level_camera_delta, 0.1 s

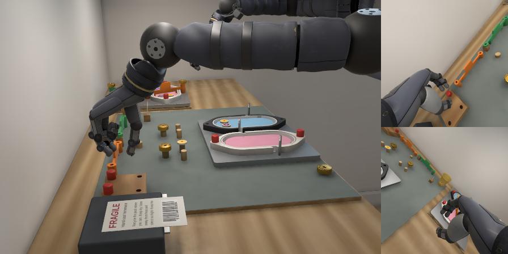R 40 214 1250, 0 100 0, -94 0 -35, 34, tips 15 22 124, 24 71 126, 6 71 125, -10 40 66, -22 39 60. L -143 263 637, 1 100 1, 97 -1 -25, 26, tips 15 -26 124, 24 -68 125, 6 -67 125, -10 -40 66, -21 -39 59. Base. Camera 360, -1 33 94, 100 3 0

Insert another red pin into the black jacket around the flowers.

R500500500500500500499t500500500i500500500m500500500r500500500l500500499 L480510493498490501501t500500500i500500500m500500500r500500500l499500500 B500500500
